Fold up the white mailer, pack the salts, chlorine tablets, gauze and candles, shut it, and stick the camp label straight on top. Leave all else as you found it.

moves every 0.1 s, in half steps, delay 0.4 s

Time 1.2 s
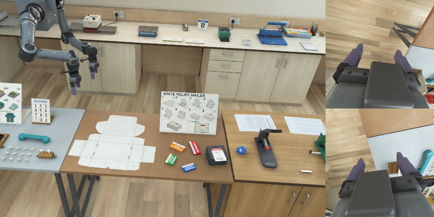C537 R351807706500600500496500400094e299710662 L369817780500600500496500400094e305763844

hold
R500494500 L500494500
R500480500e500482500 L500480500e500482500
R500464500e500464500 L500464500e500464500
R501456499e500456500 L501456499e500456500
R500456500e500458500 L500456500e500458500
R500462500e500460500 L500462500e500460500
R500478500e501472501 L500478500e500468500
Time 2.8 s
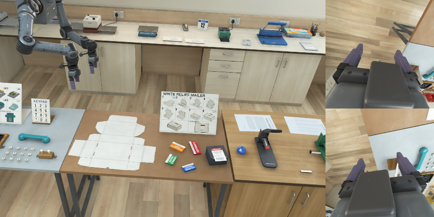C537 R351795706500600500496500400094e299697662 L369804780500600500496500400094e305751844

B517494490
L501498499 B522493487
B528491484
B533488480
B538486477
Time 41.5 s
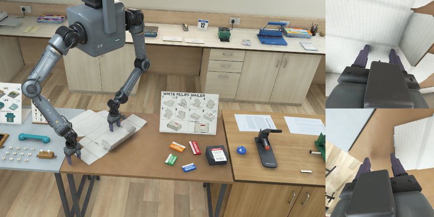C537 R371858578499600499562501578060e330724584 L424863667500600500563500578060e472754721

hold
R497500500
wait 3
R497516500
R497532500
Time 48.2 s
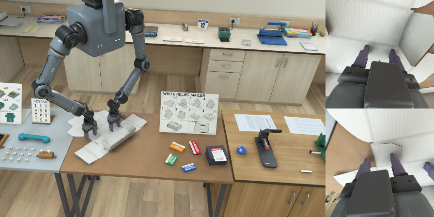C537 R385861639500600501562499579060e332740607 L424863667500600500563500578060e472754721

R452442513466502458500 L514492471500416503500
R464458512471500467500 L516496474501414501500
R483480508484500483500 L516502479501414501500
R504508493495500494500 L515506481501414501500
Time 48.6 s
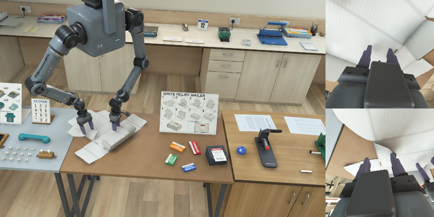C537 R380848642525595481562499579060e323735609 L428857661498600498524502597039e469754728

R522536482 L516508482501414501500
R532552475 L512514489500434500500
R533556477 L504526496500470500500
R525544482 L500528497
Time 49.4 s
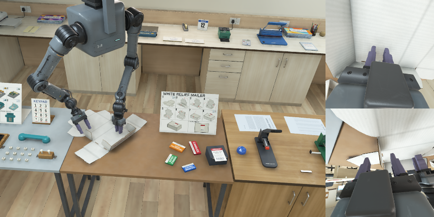C537 R378849640545582464562500578060e324738620 L433859653497600497421499562024e451754728

hold
hold
R501500499500500500460
R503500497500500500460
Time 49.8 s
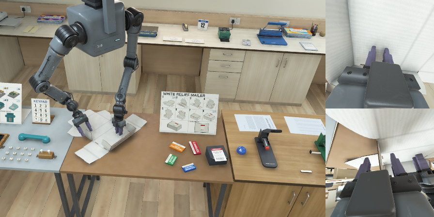C537 R380852639545582464562500578060e325739621 L433862653497600497421500562024e450754726

R503500497500500500460
hold
R500500500500500500460
R500500500500500500463
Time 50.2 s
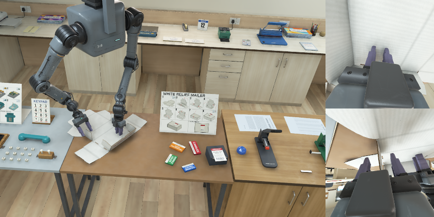C537 R380852638545582464562500578060e325739621 L433862653498600497421500562024e450754726

hold
R499498499501500501500
R502496496508500509500
R506492492514500517500
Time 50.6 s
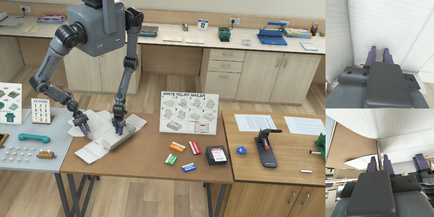C537 R380852638545582464562500578023e326739621 L433862653498600497421500562024e450754726

R513488488519500526500
R517486486525500532500
R520488484529500533500
R522488485529500533500 L500510503500502500500
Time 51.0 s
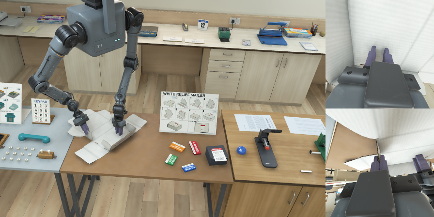C537 R381852638542584467562500578006e325738618 L433862653498600497421500562024e450754726

R522488485526500530500
R523490486523500528500
R524494488525500526500e506516521
R524496488525502526500e508532558
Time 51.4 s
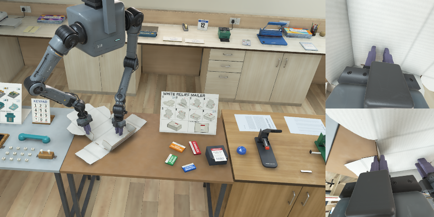C537 R384849635518597485562500578006e324734606 L433862652498600497421500562024e450754726

R527500485523502525500e530548576
R536508474522502526500e565560568
R543514470519504520500e588560546 L500500508
R536520477512502513500e570540519 L504470510
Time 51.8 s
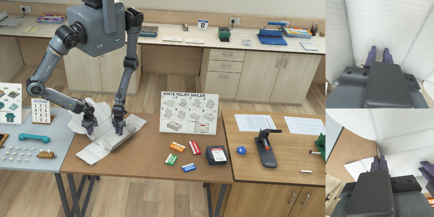C537 R387847632494600503561501579006e326734603 L434862652498600497421500562024e451755726

R532524484e541518497 L510438507
R527528485 L513424507
R521530491 L514422509
R517532492 L517426515
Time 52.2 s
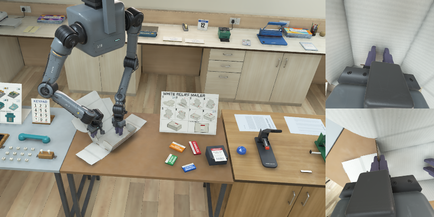C537 R394848627477596518561500579006e338746617 L433862653498600497422500562024e451755726

R513530496 L526436522501500499500
R504522502 L541460538506500497500
L544482544506500497500
L526494528503500497500
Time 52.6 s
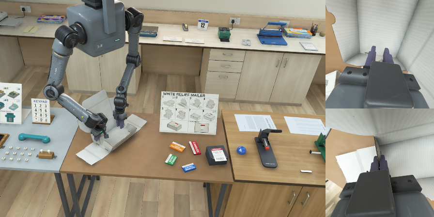C537 R399851623476595518561500579007e346749616 L436845654497600497422500562024e454754736

hold
L500500503
hold
hold
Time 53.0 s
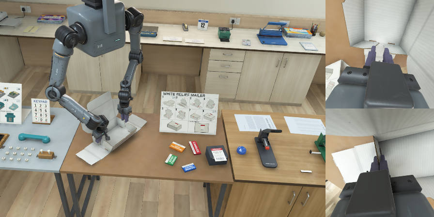C537 R401853621476595518561500579006e349749615 L445837661499600499422500562024e458752745

hold
L497502503
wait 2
R497512506503502506500 L509508495500496500500
R500512503507500510500 L519518488500494500500
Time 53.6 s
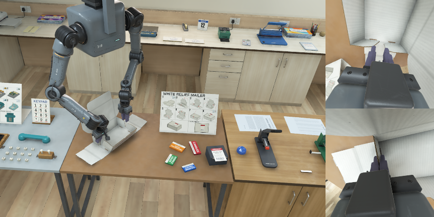C537 R401853621477596518561500579006e349749615 L445837662500600499422500562024e459752746

R504510496507500510500 L516522488500496500500
R504508496505500509500 L506522497
R503504497504500504500 L497518508
L497516520
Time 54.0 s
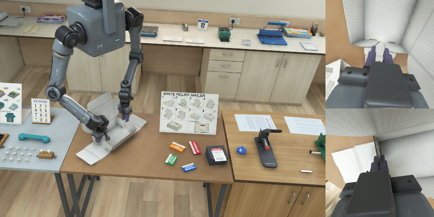C537 R401854621475595519561500579006e350750615 L445838661500600500421500561024e458752745

L498518527
L498518527e491496514
L499520525e491496511
L497518520
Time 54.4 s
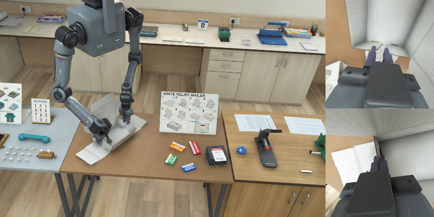C537 R402855621469592524561500579006e358752615 L447842660499600499420500560023e457752744

L497514514
L495514510
hold
hold
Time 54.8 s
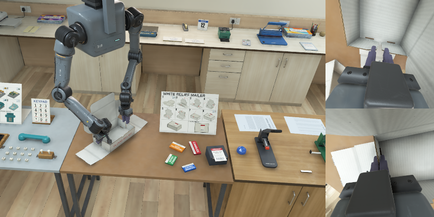C537 R402855621469592524561500579006e358752615 L445844665500600499420500560024e456751747

R500502500500500500540
R499502501500500500540
R499502501500500500540
R499502501500500500540
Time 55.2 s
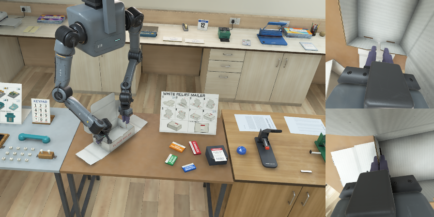C537 R402855621469592524561500579006e358752615 L445846666500600499420500560023e456751747

R499500501499500499540
R499500501499500499532
hold
hold
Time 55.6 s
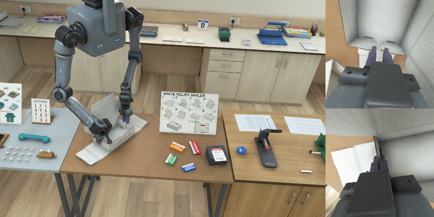C537 R402855620468592524561500579013e359752615 L445846666500600499420501559022e456751748

hold
hold
hold
hold
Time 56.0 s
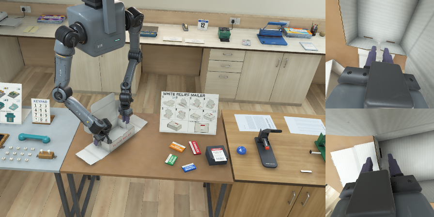C537 R402855621469592524561501579049e358752615 L445846666500600499420500559023e456751748

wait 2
R500492497
R509458486
R518426469499500496500e499498487
R502424443492498486500e460482458
R475438421485498478500
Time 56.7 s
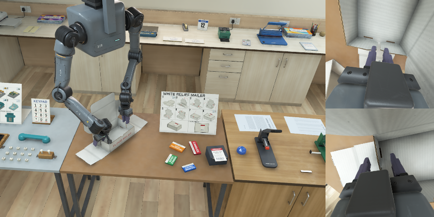C537 R402855621469592524561501579060e358752615 L445846666500600499420500559023e456751748

R451462417484500474500
R443484414482500470500
R439500409482498473500
R437512408484498477500e416430472
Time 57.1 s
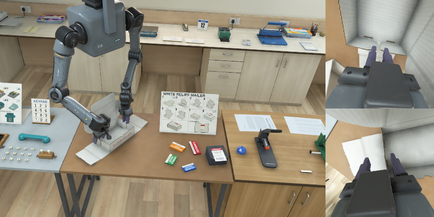C537 R403841611476595519561500579060e354750611 L445846667500600499420500559023e456751748

R440528411486498485500e451452480
R440544419489498494500e481476482
R451558434493500498500e505498487
R460568449496500501500e523514495
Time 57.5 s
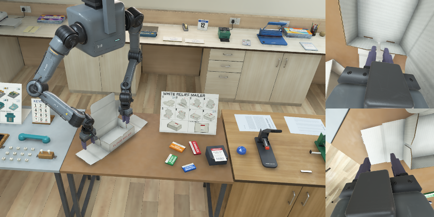C537 R391838591495600506560498580060e329736603 L445846666500600499420500559023e456751748

R475570468e532526502
R486568485
R493544496
R497514500
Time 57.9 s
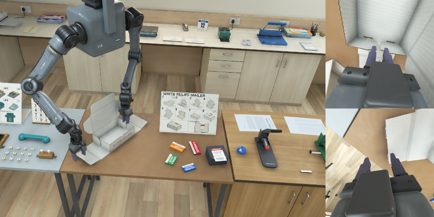C537 R380849575499600500559501581060e324730599 L445846666500600499420500559023e456751748

hold
hold
hold
hold
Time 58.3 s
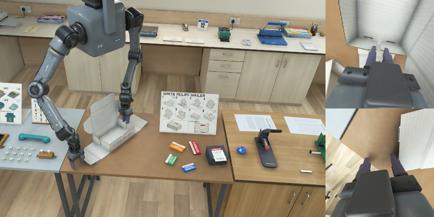C537 R377860571499600499559501581060e331736599 L445846666500600499420500559023e456751748

R497500503
hold
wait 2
R500510508500502500500
R502516517500504500500
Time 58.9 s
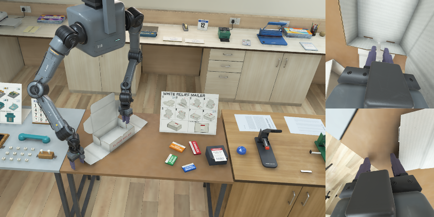C537 R377860572499600499559501581060e331736600 L445846666500600499420500559023e456751748

R506510521
R507500516504502496500
R507494513517500486500
R507488513530500477500
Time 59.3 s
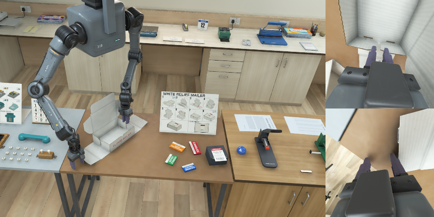C537 R377861572499600499560502580060e331736600 L445846666500600499420500559023e456751748

R508484514538500473500
R511484517540500470500
R512486519542500469500
R512486522540500470500
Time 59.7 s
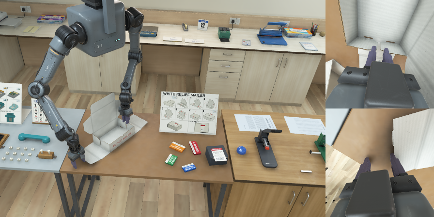C537 R379861575506600508560490579059e332737600 L445846666500600499420500559023e456751748

R512486519530500477500
R512490519520500484500
R511494523517500486500e572504471
R511494523517500489500e589502471
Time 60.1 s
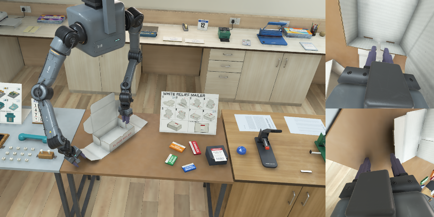C537 R381858579528588537554453570059e339737594 L445846666500600499420500559023e456751748

R516486523513500490500e536502488
R527478538512500492500e463502513
R524476552507500496500e417500532
R528472550e410496541
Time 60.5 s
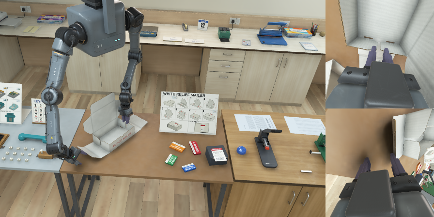C537 R384856583540576551547435561059e354739587 L445846666500600499420500559023e456751748

R528470550
R531470553
R530472557
R529476560
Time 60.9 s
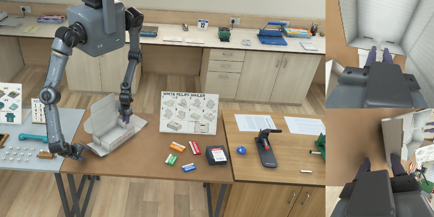C537 R390850591543571556543429556059e351739588 L445846666500600499420500560023e456751748

R528484559
R527492557
R525500556
R521508552
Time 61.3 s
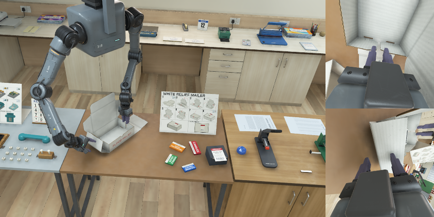C537 R397844602543571556543429556060e336737597 L445846666500600499420500560023e456751748

R516512543499498501500e506514524
R512514536498496504500e511514520
R508520529498494510500
R504526521497494511500
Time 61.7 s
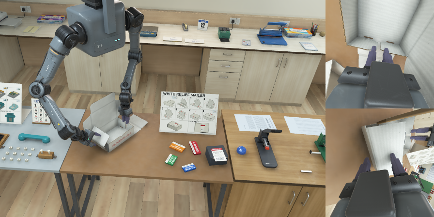C537 R403842614544570556543429556060e332738603 L445846666500600499420500560023e456751748

R500530514495492515500
R495536510492490524500
R491536503486488532500
R485532495480486540500
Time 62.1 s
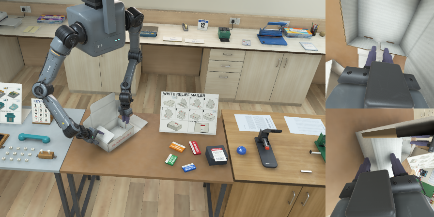C537 R406845621539572557544431557060e334741606 L445846666500600499420500560023e456751748

R483524491475486552500
R487516493470488559500
R492512494464492558500
R497514500459496555500e586528524
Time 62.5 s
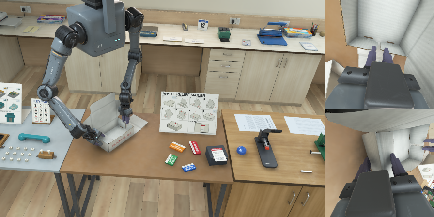C537 R405852622519582554551445566060e341744605 L445846667500600499420500559023e456751748

R501512501468498542500e573524528
R503506503484498521500
hold
R496500498
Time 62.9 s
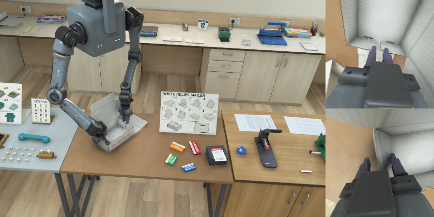C537 R403855620479592533561486578060e354748604 L445846667500600499420500559023e456751748

hold
R496500498500500500460
R494504497500502500460
R493508496500502500460
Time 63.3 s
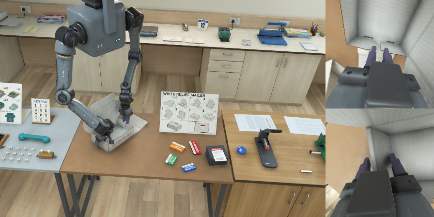C537 R404856621466591522561503579060e364751608 L445846667500600499420500559023e456751748

R494510497500502500500
R496508496500502500460
R492508491499502501467
R492508494
hold
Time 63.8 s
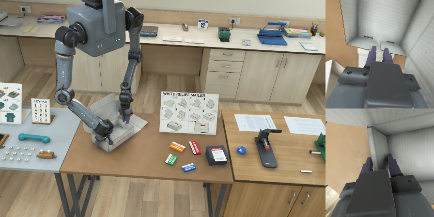C537 R404857621466591523561503579039e364751608 L445846667500600499420500559023e456751748

hold
R500500503500500500500 L499500499
L500498500
hold
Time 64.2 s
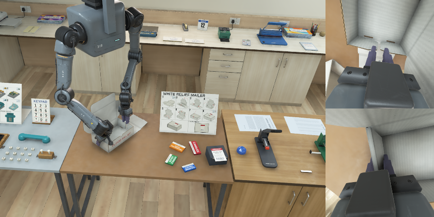C537 R404857620468591525562500578021e364750607 L445846667500600499420500560023e456751748

hold
hold
R500500500500500500509 L500504500
L500506500
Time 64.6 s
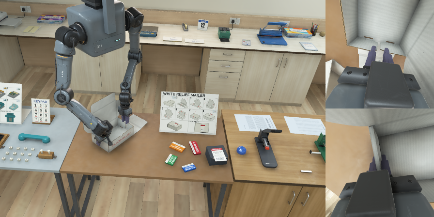C537 R403858620468591526562500578013e363751607 L444845667499600500420500560024e456751748

R500504500 L500508500
R500508500 L500510500
R500512500
R500514500
R499514501
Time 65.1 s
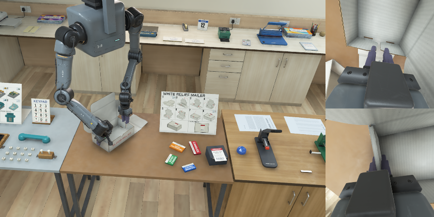C537 R403858620468591525562500578013e363750607 L444845667500600500420500560024e456751747

R499514501
R499514501
R499516501
R497518503
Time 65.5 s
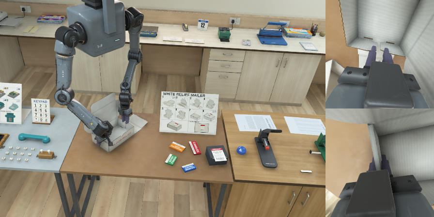C537 R403859620468591525562500578014e364750607 L444846666500600500420500560023e456751747

R497520503
hold
hold
L505502506500504500537
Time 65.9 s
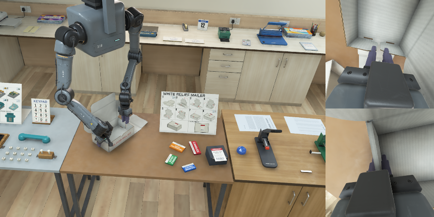C537 R404860620469592524562500578014e364750607 L444846666500600500420500560023e456751747

R494518505 L521470522500522500500
L538438541499544499500
L556450557499570499500
L565484565500590500500
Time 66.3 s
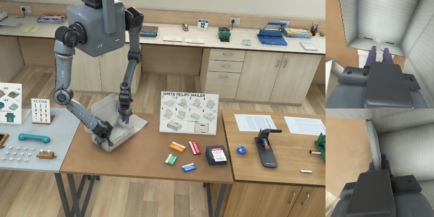C537 R404861620471593523562500578014e363750607 L444846666500600500420500560023e456751747

R494512505 L571508576501596499500
R494508505 L576522580501596499500
R494506505 L577532584501594499500e585460529
L574542587503590500500e586458521
